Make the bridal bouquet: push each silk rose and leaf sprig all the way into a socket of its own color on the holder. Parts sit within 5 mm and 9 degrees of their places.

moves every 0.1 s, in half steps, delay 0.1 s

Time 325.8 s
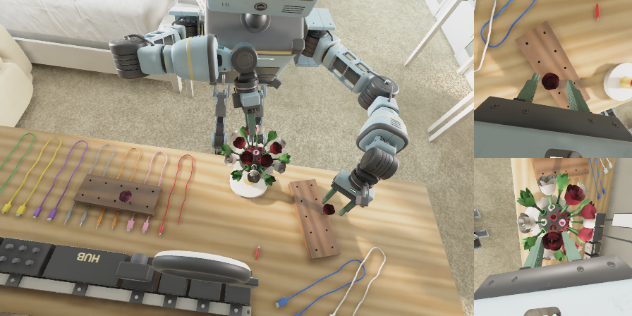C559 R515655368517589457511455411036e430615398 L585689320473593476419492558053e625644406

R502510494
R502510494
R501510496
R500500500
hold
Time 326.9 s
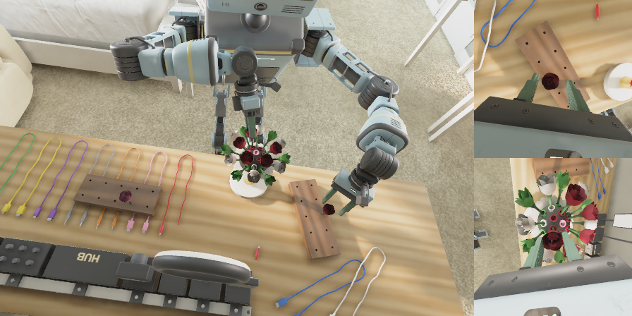C559 R516657368517589457511455411036e430616397 L585689320473593476419492558053e625644406

L500542500
L500534500498500499500
L500524500
R500500500500500500518 L499514502500500500479
hold
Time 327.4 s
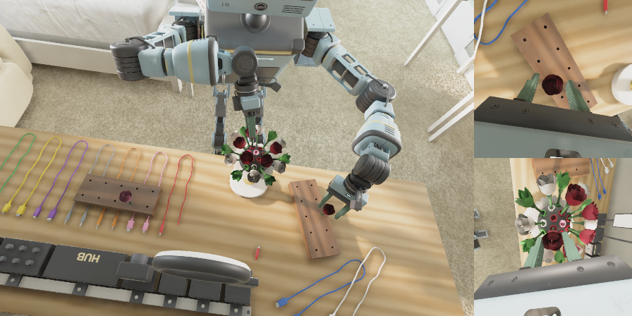C559 R516657368517589457511455411036e430616397 L585698320474593475419492558053e625649406

hold
hold
R499498502 L501496498
R497482509 L501480498
R488464515 L503458499500500500494
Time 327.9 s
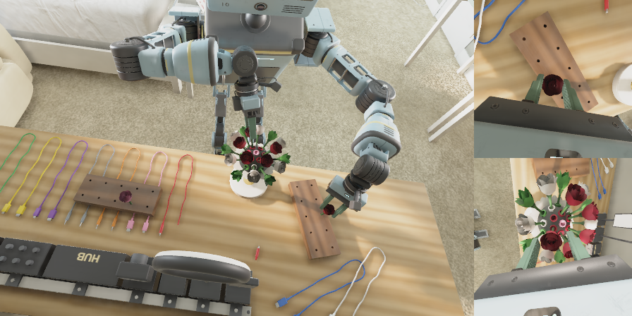C559 R516657368517589457511455411054e430616397 L585698320473593476419492558037e625649406

R464462511 L504438501
R439474500502502501497 L502422501e499460502
R416494481508508501500 L495408507498502499500e501452503
R403512468513512500500 L488398517497504501500e504452506
R397524460515514499500 L479394529492510504500e516456514
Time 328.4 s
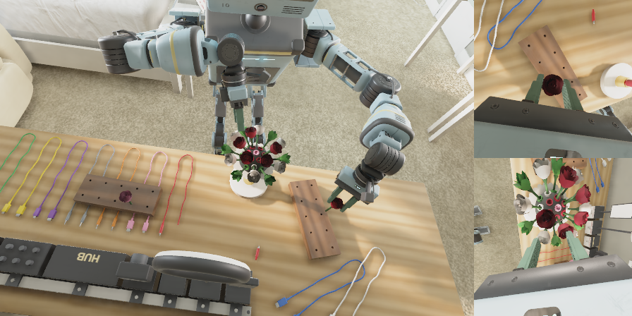C559 R503650368516590459509458410051e420616402 L586680320473593475419492558037e625641406

R398532458515514499500 L471398541489516507500
R398532458515516501500 L461404550485518507500
R401534457516518502500 L454410558485520507500
R401536457516518502500e462524523 L447422566483522507500
R401538455515516501500e467520522 L441430572482520509500
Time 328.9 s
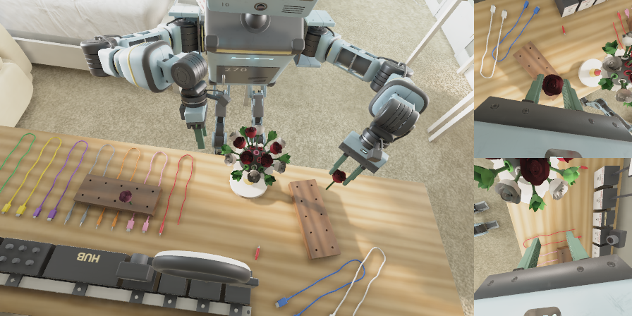C559 R476658357511595471495471404051e404625409 L577653332465588469428496570037e632632412

R403538456514516503500 L435438577482520509500
R403540456514518503500 L431444577483520507500e518484521
R403540456514518503500 L427456581481520506500e515486518
R403544456516516503500 L423464581481520506500e512488515
R405544456513516505500 L419476580481518506500
